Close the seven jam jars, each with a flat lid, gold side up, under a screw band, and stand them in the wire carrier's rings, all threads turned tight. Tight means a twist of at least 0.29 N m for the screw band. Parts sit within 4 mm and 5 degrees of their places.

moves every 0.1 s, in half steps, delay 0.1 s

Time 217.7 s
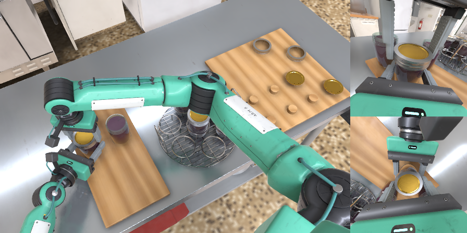C559 R428699353500600500402500519073e518663369 L430710358535524590593500464066e406691216

R501498498500574500505
R501498498500546500500
hold
hold
hold
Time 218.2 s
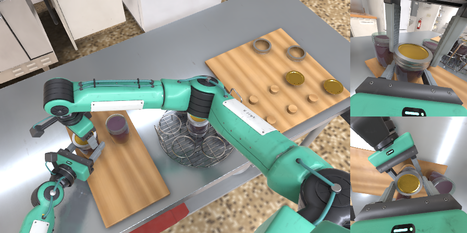C559 R428699353500600500423500564073e518665368 L430710358537524590592500462066e406691216

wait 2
R502498501500506500490 L502496499500496500527
hold
L502498501
hold
R502488499500498500500
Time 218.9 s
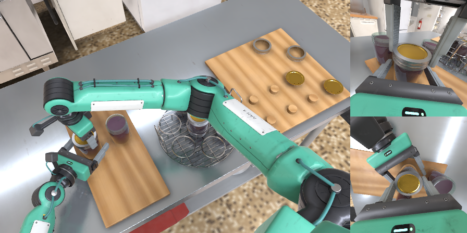C559 R428699353500600500425500566072e518665368 L430710358536524590593500463093e406691216

R502466499e496474505 L502498499500498500500
R503436497499496502500e495438515
R506410495501492502500e498408520
R516398496502492501500e506394521
R530394499500492500500e518392522
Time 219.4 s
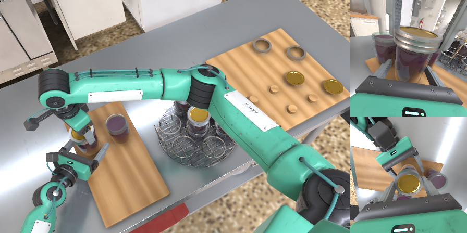C559 R428689353500600500423500564072e518654371 L430710358535524591593500464093e405690216

R551408499500492500500e540406527 L512496495e501506504
R573424499500492500500e562426531 L528494490e492494498
R593446497500492500500e579438535 L545486484e482472497
R606470497500492500500e590464534 L560486481e472446504
R609486498500492500500e593492530 L562486481e462410522
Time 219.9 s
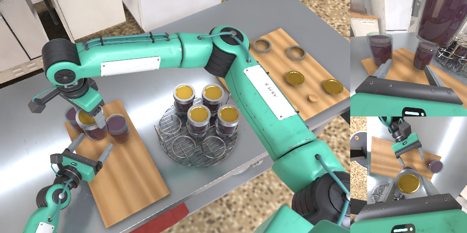C559 R443668353500600500418500558072e531631379 L435709357535524591593500464093e403687215

R609494498498490499500e592506526 L551486482500502500500e462384535
R609498498498490499500e594510522 L533492487e476408530
R609498498501492498500e593510516 L517498491e493464515
R608498495501492498500e595510512 Le501502502
R608496495500492500500e598508507 Le502512499
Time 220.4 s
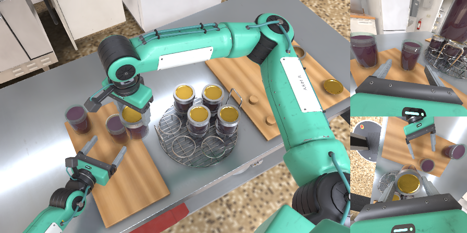C559 R472666353500600500414500551072e557631386 L445707354535524590593500464093e395663221

R610496496500492500500e602508502 Le502512499
R610498496500492500500e602510495 Le502512499
R608498495501490498500e603510490 L505496497500498500500e502510499
R607498497501490498500e608508483 Le502510499
R604496496500492500500
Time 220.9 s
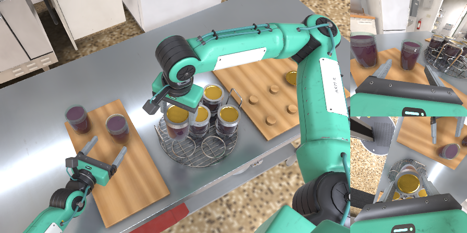C559 R501666353500600500410500544072e586633386 L445707353535524591593500464093e395663221

R597496496500492500500
R581496495
R562498496501496498500
R537496497 L499498498
R516496496
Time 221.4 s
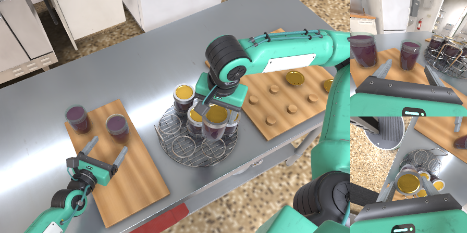C559 R524666353500600500408500538072e611635378 L446707353535524591593500464093e395664221

R503496497
hold
hold
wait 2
R499494496 L504496495
hold
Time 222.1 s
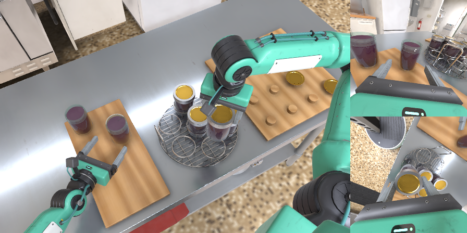C559 R526666353500600500408500538072e613635377 L445707353535524591593500464093e395664221

hold
hold
R500516494
R498540493
R498560493
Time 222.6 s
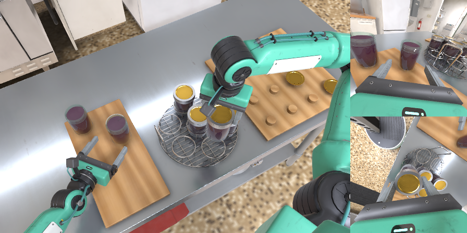C559 R526668352500600500408500538072e613635377 L445707353535524591593500464093e395663221

R499572496
R499570496
R501560496
R501548498
R501542498
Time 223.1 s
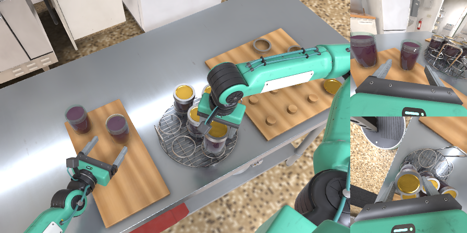C559 R526687352500600500408500538072e615640376 L445707353535524591593500464093e395663221

R501538496
R501536496
R499530496
R501522496
R501512498
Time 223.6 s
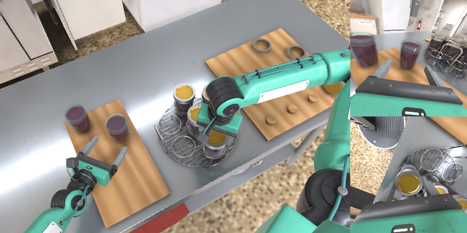C559 R526698352500600500407500538072e616642376 L445707353535524591593500464093e395663221

R501506498500500500512
hold
hold
hold
R501492496
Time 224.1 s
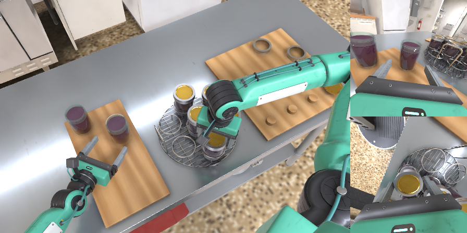C559 R526701352500600500407500538084e616643376 L445707353535524591593500464093e395664221

R501472496
R504450499
R526444518
R552450541500498500500
R572466559
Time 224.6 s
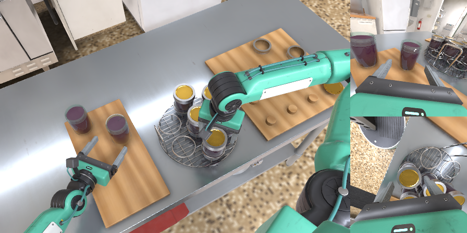C559 R528693354500600500407500538084e619641374 L445707353535524591593500464093e395663221

R582478567
R583486569
R583490569500500500500e567494439
R583492571e554498445
R583496571e545496449
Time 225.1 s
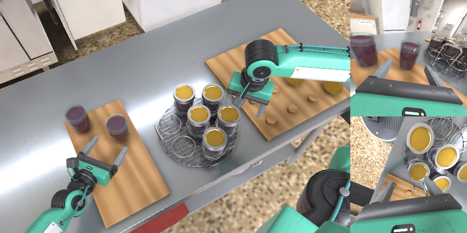C559 R549687373500600500407500537084e641637357 L446707353535524591593500464093e395664221

R582510569e536496457
R582524567
R580530568
R580534568
R578536566
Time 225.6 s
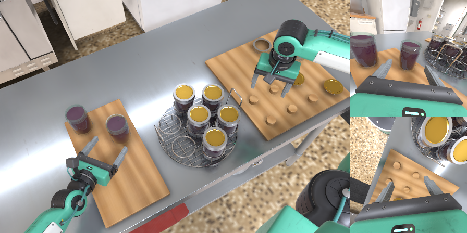C559 R571691392500600499407500537084e652636344 L446707353535524591593500464093e395664221

R578536568502500501500e507502490
R578536568 Le501500502
R578536566
R576536565
R569532561
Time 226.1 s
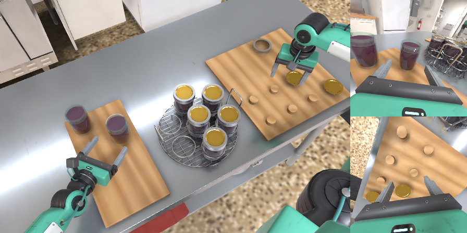C559 R593702411500600499407500537084e654635341 L446707353535524591593500464093e395663221

R554526548
R538516533
R520506517
hold
hold
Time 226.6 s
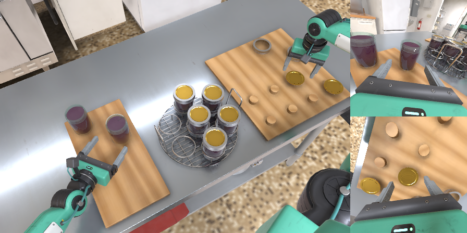C559 R606708423500600499407500537084e653635344 L446707353535524591593500464093e395663221

hold
hold
hold
R499498498
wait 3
L507500512
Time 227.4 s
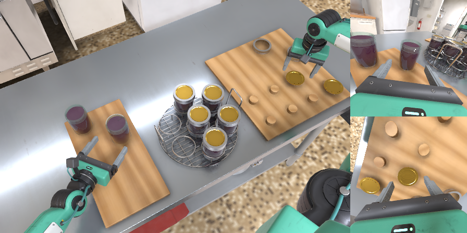C559 R606708423500600500407500537084e652635344 L446707353535524591593500464093e395663221

R499498498 L513502527
R501510498 L519504541
R503524497 L519506548
R503532497 L520506546
R501532496e496508507 L518506543
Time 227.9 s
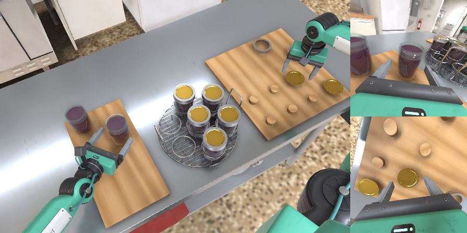C559 R606712423500600500407500537084e652635344 L449709363535524591593500464093e399666229

R499526496 L515504534
R499516496 L512502522
R501506498 L505498510
R501500498
hold
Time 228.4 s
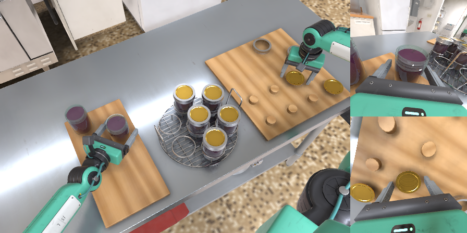C559 R606718423500600500407500537084e651636345 L452710371535524591593500464093e403669236

R499498496500500500470 L499498496500500500460
L501498496500500500460
L501498496500500500462
R501496498
R501492498
R499472498502498501500
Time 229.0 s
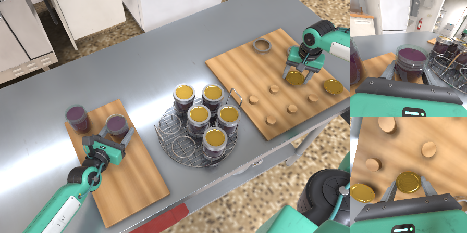C559 R606718423500600500407500537066e651636345 L452710370535524591593500464066e403669236

R491450495502496501500
R462440486500492500500
R432438477500490500500
R412442473500488500500
R404446471500486500500
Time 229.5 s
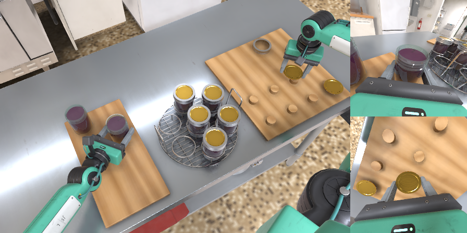C559 R599706421500600500405500532066e652635345 L452710370535524591593500464066e403669236

R404450471498486499500
R404452471498486499500
R401454470500486500500
R399454469500486500500
R400458472500486500500
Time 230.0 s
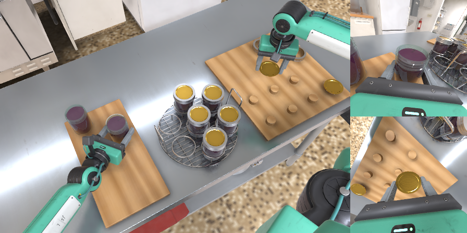C559 R572693414500600500402500520066e645636354 L452710370535524591593500464066e403669236

R400464472499486502500
R397468469499486502500
R395472468500486500500
R394478470500486500500e424504556
R394484470500488500500e420498551 Le503506503
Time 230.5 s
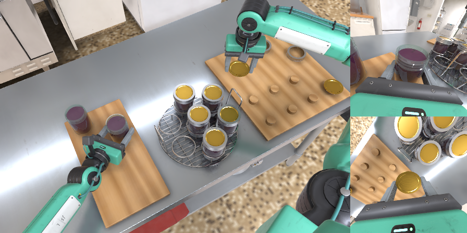C559 R544684406500600500400500507066e629639368 L452710370535524591593500464066e403669236

R395488468500488500500
R393490467502486501500
R394496470500486500500
R394496470499486502500
R393498467499486502500
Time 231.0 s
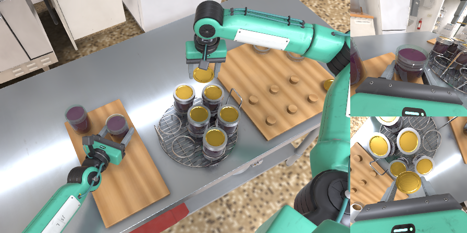C559 R515682398501600500400501494066e606639380 L452710370535524591593500464066e403669237

R393500467502486501500
R393502467502486501500e395498522
R392504469500486500500
R392504469500486500500
R392506469501486502500
